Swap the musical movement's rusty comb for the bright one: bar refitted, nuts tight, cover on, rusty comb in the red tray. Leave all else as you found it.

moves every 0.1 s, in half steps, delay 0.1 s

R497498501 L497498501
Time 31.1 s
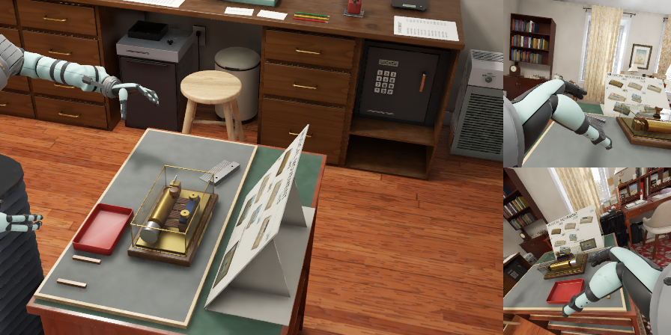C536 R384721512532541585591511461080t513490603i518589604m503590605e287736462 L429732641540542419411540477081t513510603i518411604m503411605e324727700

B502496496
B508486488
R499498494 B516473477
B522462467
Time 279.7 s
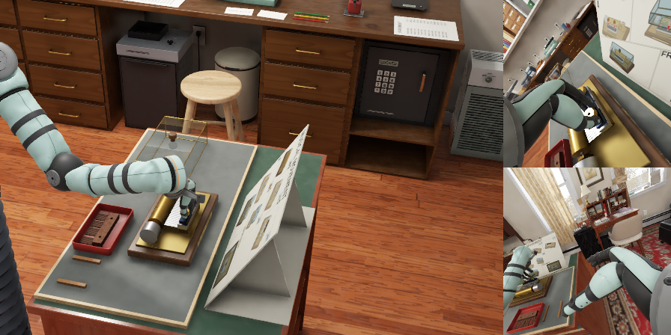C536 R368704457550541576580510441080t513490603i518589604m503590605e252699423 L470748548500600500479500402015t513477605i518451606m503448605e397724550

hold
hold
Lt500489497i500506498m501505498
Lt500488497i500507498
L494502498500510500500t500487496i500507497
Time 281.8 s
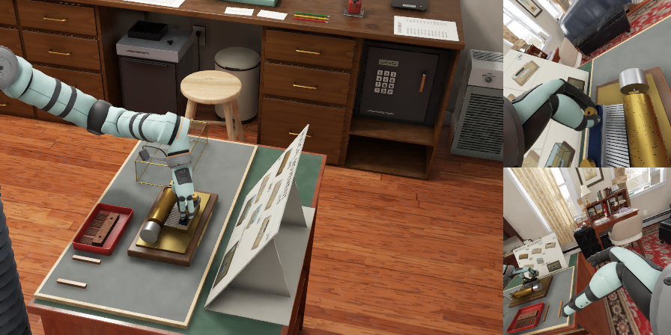C536 R368704457550541576580510441080t513490603i518589604m503590605e252699423 L468749547500600501471499596014t513476604i518450605m504448605e406721609

L500500500500608500500
L498500499500608500500t498489497m500507497
L497498501500608500500
L496498499500584500500
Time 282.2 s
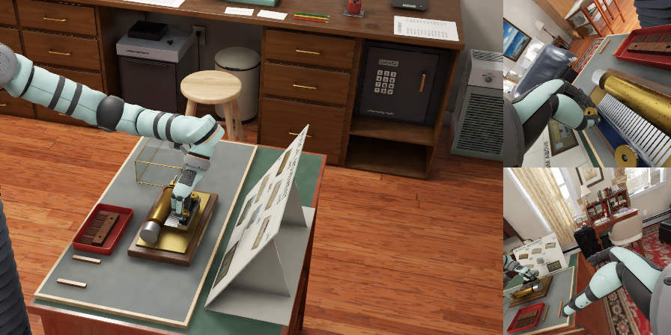C536 R368704457550541576580510441080t513490603i518589604m503590605e252699423 L468749548500600500550500586014t514476605i518450605m504448605e417710597

L497498498500540500500
hold
hold
L495498497t496488496
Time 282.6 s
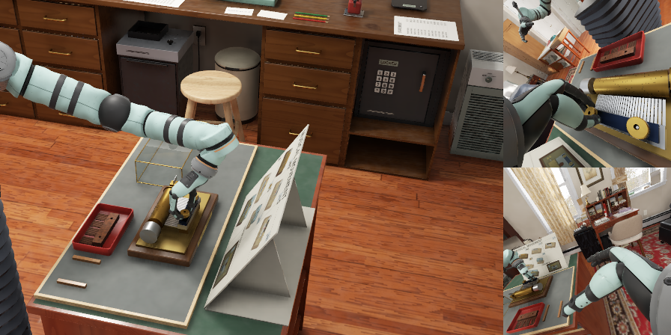C536 R368704457550541576580510441080t513490603i518589604m503590605e252699423 L468749548500600499579501562014t514476605i518451605m503448605e421704587

Lt498494498i499504499m500503499
L498496496t500499500i500499500m500500501
L499496497501472498500t500501500m500499500
L501496496501428498500t500501500i500499500m500498500e477538559
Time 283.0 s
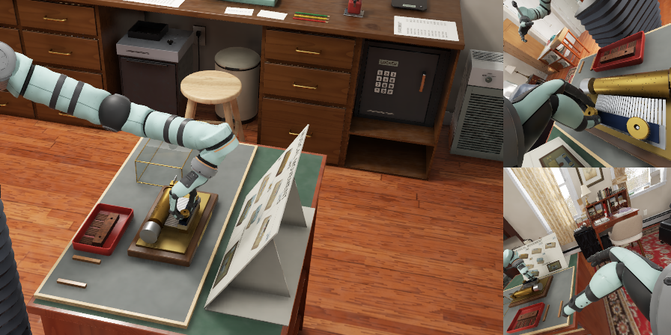C536 R368704457550541576580510441080t513490603i518589604m503590605e252699423 L468748548500600500579500562016t514477604i518450606m503448605e421704587

L499496497500398500500t499502500i500499500m500498499
L497496501500390500500t500502500i500498500m500497500
L497498501498388499500t499504500i500492499m500495500e448548578
L496498499498388499500t499503500i499492499m500495500
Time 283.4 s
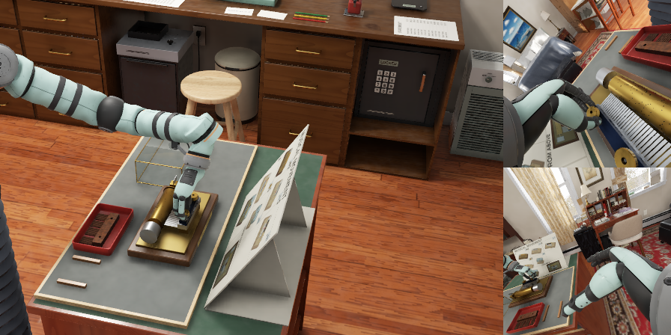C536 R368704457550541576580510441080t513490603i518589604m503590605e252699423 L469748548500600501523499597021t514480605i519447606m503446605e414714603

L497500498498388499500t499500500i499495500e452536550
L498500496498390499500
L498502496500390500500e468532505
L498502496500390500500
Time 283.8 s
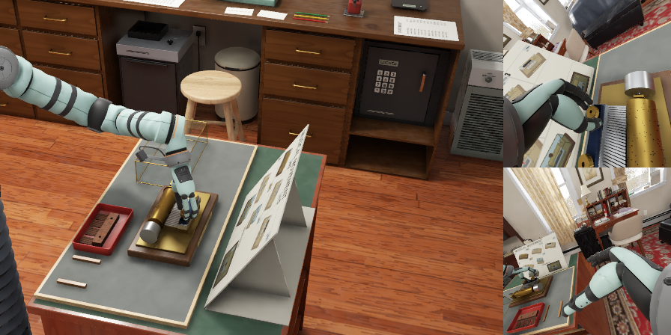C536 R368704457550541576580510441080t513490603i518589604m503590605e252699423 L469748548499600500441499581028t513481605i518440605m503441605e404722613

L498502496501390498500
L496502495501388498500e486540431
L497500493501388498500
L499500494503388499500
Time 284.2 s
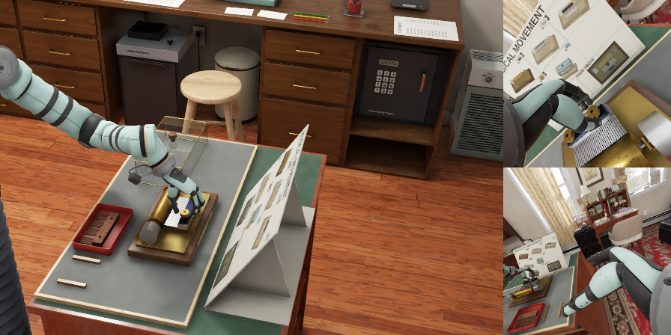C536 R368704457550541576580510441080t513490603i518589604m503590605e252699423 L469748548499600499400500510028t513481605i518440606m503441605e400730601

L498502496503388499500
L497504498504388501500
L495504497504388501500
L495504497503388499500
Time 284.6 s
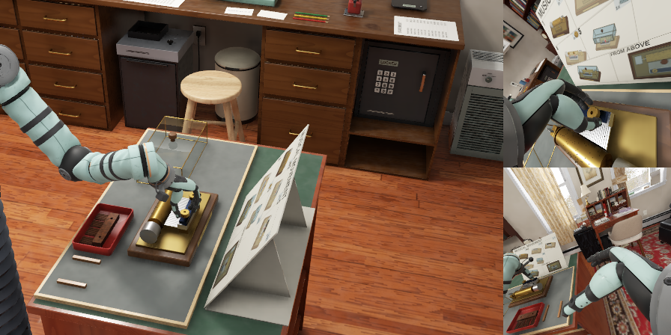C536 R368704457550541576580510441080t513490603i518589604m503590605e252699423 L469748548500600498427499431028t513481605i518440606m503441605e396734570

L494504494504416501500
L494502494504462501500
L495500497
hold
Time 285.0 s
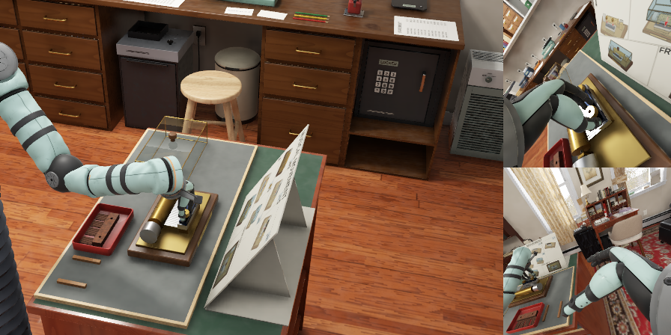C536 R368704456550541576580510441080t513490603i518589604m503590605e252699423 L469748548500600499479499402028t513481605i518440606m503441605e396725550

hold
Lt500493500i500506500m500504501
hold
L497500498500502500500i500507500m500505500
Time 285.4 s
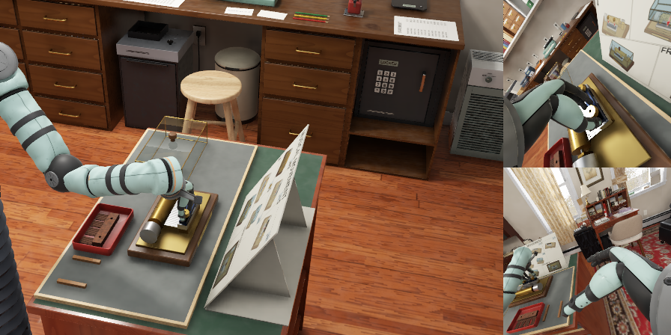C536 R368704457550541576580510441080t513490603i518589604m503590605e252699423 L469748548500600500479500402026t513480605i518441606m503441605e396725550

Li500503500m500506500
L497500501500502500500t500500499i500502499m500506499
L497500501500510500500t500497499i500504499m500501499
L498500499500544500500t500491498i500507498m500501499
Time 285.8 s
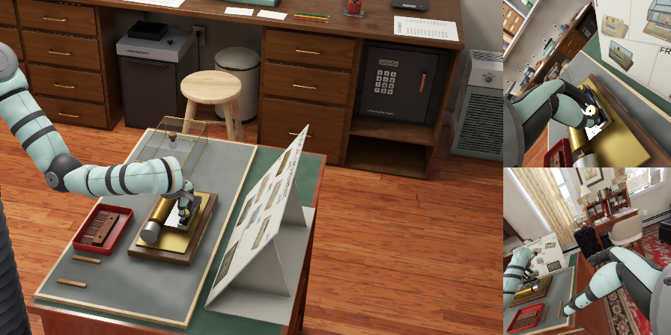C536 R368704457550541576580510441080t513490603i518589604m503590605e252699423 L469748548500600500477500403018t513476605i518445606m503447606e396725550

L497500498500580500500t500486497i499509498m501501499e504548609
L496500499500596500500t500488497i499508498m501503499
L496502499500602500500t500487497
L496502499500602500500t500487496i500508497m500504498e522510654
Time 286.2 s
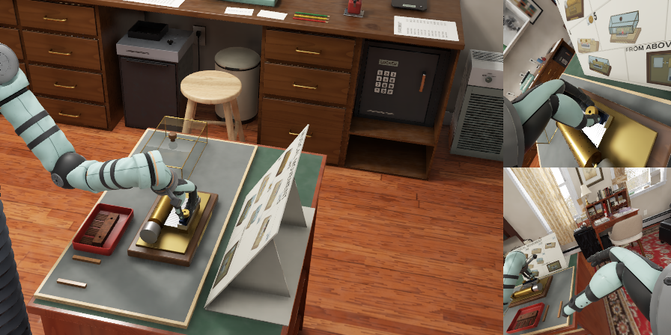C536 R368704456550541576580510441080t513490603i518589604m503590605e252699423 L469748548500600500433500426016t514475605i518447606m503446606e395733567

L496500499500600500500t499486495i500509497m500504498
L496500499499600502500
L496502499499600502500t499487496i499508498
L496500502499600502500
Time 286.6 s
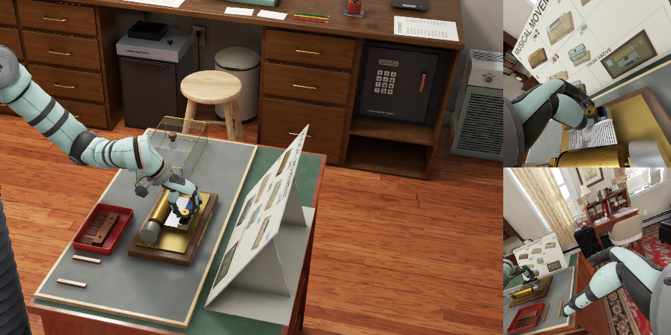C536 R368704457550541576580510441080t513490603i518589604m503590605e252699423 L469748547500600501400500493015t514474604i518448605m503446605e399733594

L496500502499602502500
L497500501499600502500
L499500502499600502500e516462537
L500500500499600502500
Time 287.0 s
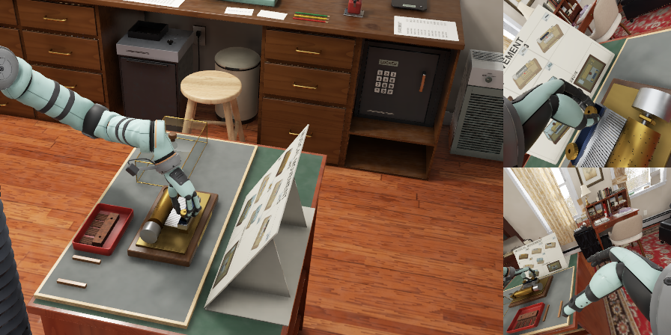C536 R368704457550541576580510441080t513490603i518589604m503590605e252699423 L468748548500600501424499564015t514474604i518447606m503445605e402724612

L500500500497600501500e529472488
L500500500497600501500
L501500498499598502500
L501500498499600502500
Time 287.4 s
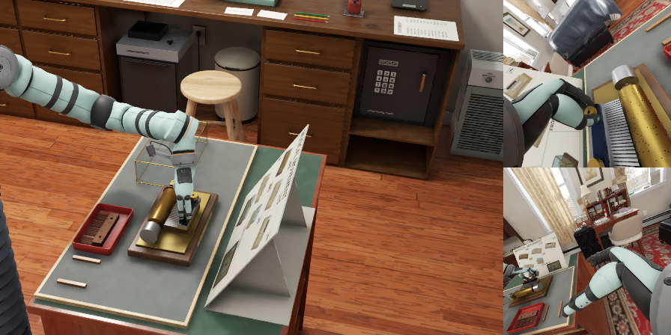C536 R368704457550541576580510441080t513490603i518589604m503590605e252699423 L468749548500600500489500599015t514474604i518448606m503446605e409717610

L499500497500600500500
L498500496500600500500
L496498495502594501500
L495496497502558501500t497487496
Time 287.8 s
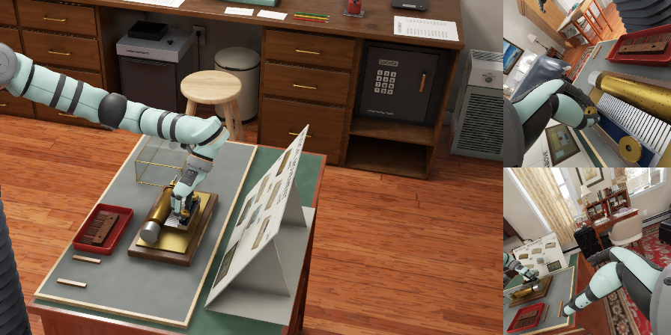C536 R368704457550541576580510441080t513490603i518589604m503590605e252699423 L468749549500600500561500579015t515474605i518448606m503446605e419707594

hold
hold
hold
Lt498493499i500504499m500502500
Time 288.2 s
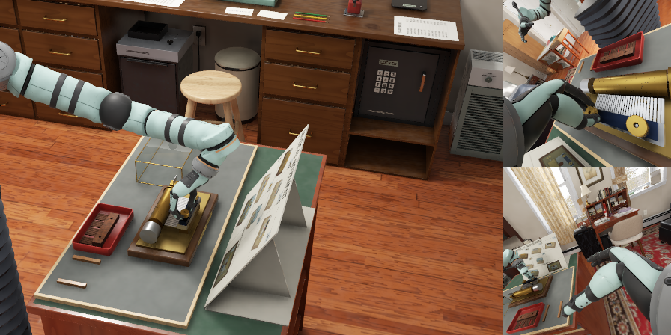C536 R368704457550541576580510441080t513490603i518589604m503590605e252699423 L468748549499600500579500561015t514475605i518448606m503447605e422703587

L494498494501488498500t501500500i500499500m500501500
L497496493501450498500t501501500m500499500
L498496496498410499500t500501500i500498500m500498500e468548580
L496498499498392499500t500500499i500498500m500497500
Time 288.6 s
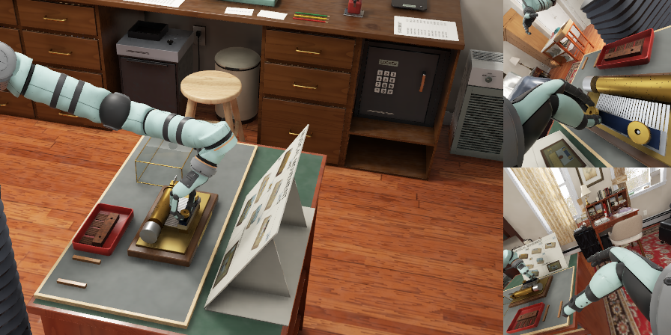C536 R368704456550541576580510441080t513490603i518589604m503590605e252699423 L468748548500600501568499574019t515478605i518447606m503447605e420705592

L496498502498388499500t500500499i500497500m500496500
L497498501498388499500t500503499i500494500m500495500e448540574
L498498499498388499500t499503500m500497500
L498500496498388499500t499502500i500497500e459528543
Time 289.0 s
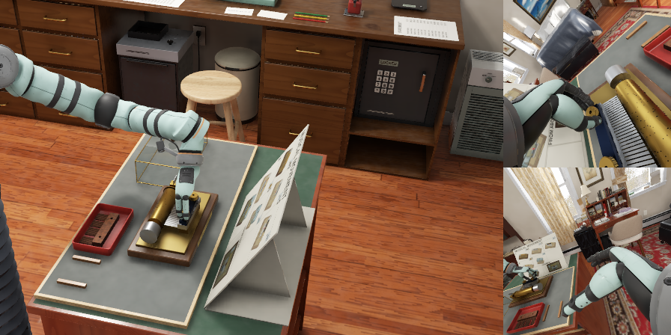C536 R368704457550541576580510441080t513490603i518589604m503590605e252699423 L468748548500600501491499600023t514479605i518444606m503442605e410716610

L498500496500388500500
L498500496500388500500t499500500e476532496
L501500496498388499500
L501502496499388497500
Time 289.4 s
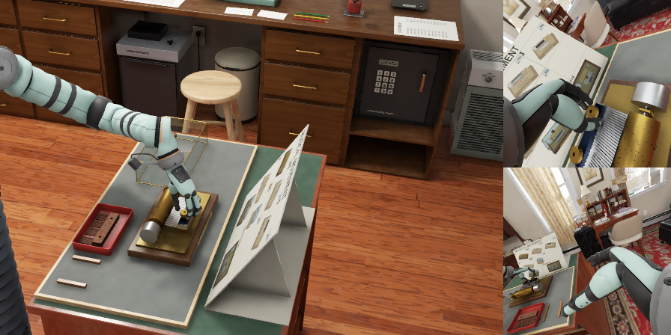C536 R368704457550541576580510441080t513490603i518589604m503590605e252699423 L468748548499600501419499559028t513481605i518441606m503441605e403722613

L501500496501388498500
L498500496503388499500e486540395
L498502496503388499500
L498502496503386499500
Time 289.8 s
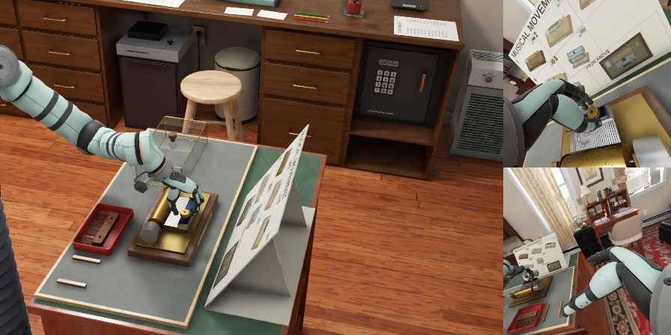C536 R368704457550541576580510441080t513490603i518589604m503590605e252699423 L469748548499600499402499479028t513481605i518441606m503441605e401731594

L497504498503386499500
L497504498503388499500
L497504498504396501500
L493504496504436501500
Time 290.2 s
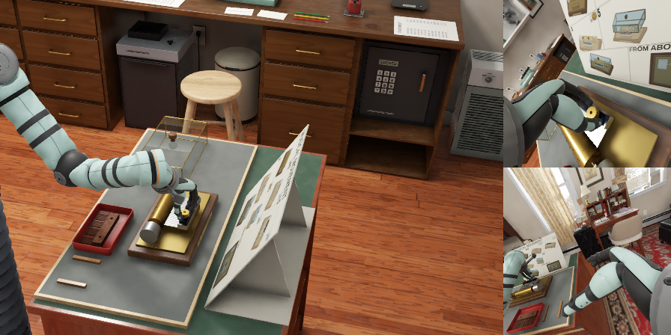C536 R368704456550541576580510441080t513490603i518589604m503590605e252699423 L469748548500600498452498412028t513481605i518441606m503441605e396730561

hold
L494500498503496499500
hold
hold
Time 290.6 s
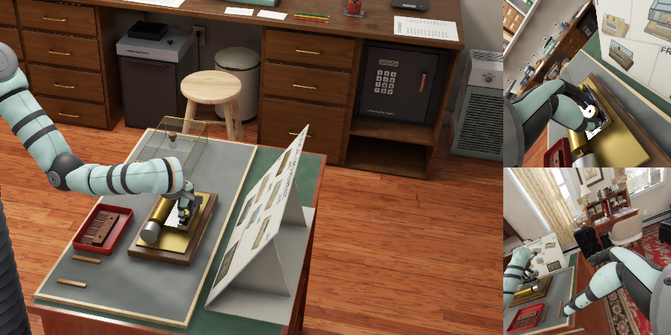C536 R368704457550541576580510441080t513490603i518589604m503590605e252699423 L469748548500600499479499402028t513481605i518441606m503441605e397725551

L497500498501502498500t500496500i500504500m500502500e508500513
Lt500494500i500507500m500505500e507502512
L497500498500502500500
L497502501500504500500t500495500i500507500m500505500
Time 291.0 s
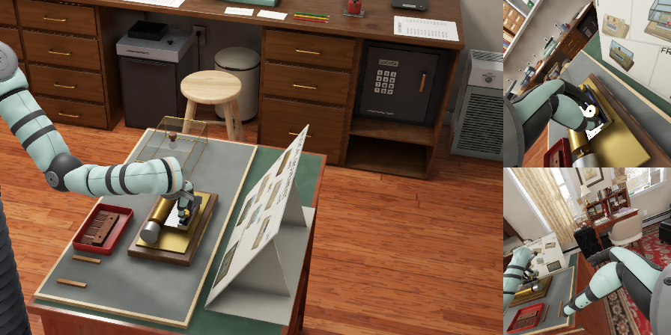C536 R368704456550541576580510441080t513490603i518589604m503590605e252699423 L469748548500600500479500402023t513478605i518444606m503443605e396725550

Lt500500499i500502499m500505500
L497500498500508500500m500505500
L497500498500542500500t500496499i499505499m500500499
L497500498500580500500t500491498i499509498m500501499
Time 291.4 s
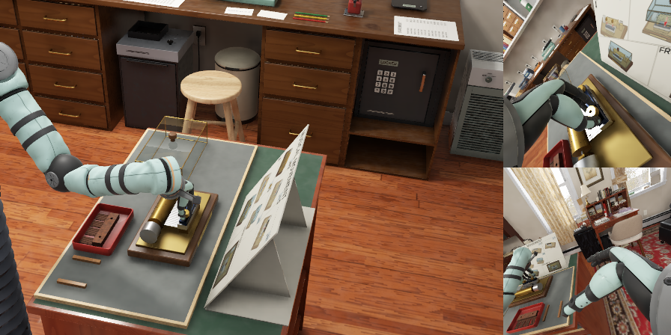C536 R368704457550541576580510441080t513490603i518589604m503590605e252699423 L469748548500600500475500403019t513478604i518446606m503447606e396726551

L497500498500598500500t500488498i499511498
L497502498500600500500t500488497i500511497m500503499
L496502499500600500500t500487497e519512648
L496502499499600502500i499511496m501504498
